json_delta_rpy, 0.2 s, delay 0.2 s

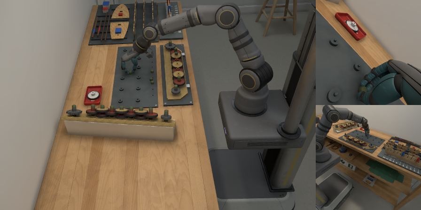R 578 -145 839, 0 0 -100, 100 2 0, 9, tips 13 28 104, 20 50 105, 6 49 106. Base. Camera 427 983 1673, 2 -73 -68, -100 0 -4

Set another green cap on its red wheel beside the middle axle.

{"arm": {"position": {"x": -13.2, "y": -2.9, "z": 12.6}, "grip": 0.00}}
